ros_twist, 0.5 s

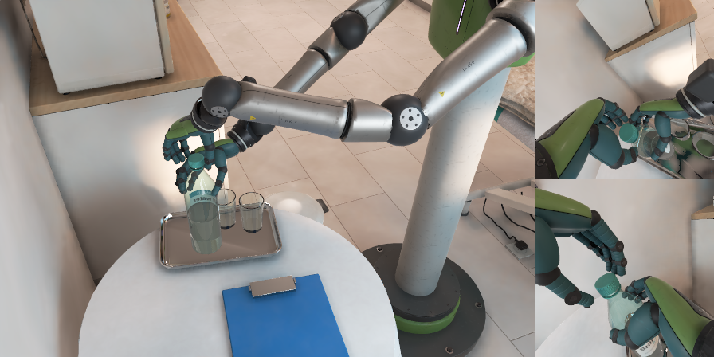R 729 217 193, 29 81 -51, 94 -33 0, 62, tips 16 10 124, 22 84 125, 4 89 125, -12 90 121, -27 83 109. L 728 214 275, 0 -1 -100, -73 68 0, 48, tips 15 -15 124, 21 -78 125, 4 -78 125, -12 -78 122, -28 -89 109. Camera 674 1051 896, -9 -77 -64, -99 13 -1

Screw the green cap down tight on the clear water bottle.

right_twist: {linear: {x: 0.000, y: 0.000, z: 0.000}, angular: {x: 0.00, y: 0.00, z: 0.00}}
right_gripper: {position: 0.047}
right_thumb: {thumb_x: 0.000, thumb_y: 0.000, thumb_z: 0.000}
right_index: {index_x: 0.000, index_y: 0.000, index_z: 0.000}
right_middle: {middle_x: 0.000, middle_y: 0.000, middle_z: 0.000}
right_ring: {ring_x: 0.000, ring_y: 0.000, ring_z: 0.000}
right_little: {little_x: 0.000, little_y: 0.000, little_z: 0.000}
left_twist: {linear: {x: 0.000, y: 0.002, z: 0.001}, angular: {x: 0.01, y: 0.02, z: 1.84}}
left_gripper: {position: 0.030}
left_thumb: {thumb_x: 0.001, thumb_y: -0.020, thumb_z: -0.002}
left_index: {index_x: 0.000, index_y: 0.011, index_z: -0.001}
left_middle: {middle_x: 0.000, middle_y: 0.006, middle_z: -0.001}
left_ring: {ring_x: 0.000, ring_y: 0.004, ring_z: 0.000}
left_little: {little_x: 0.000, little_y: 0.020, little_z: 0.000}
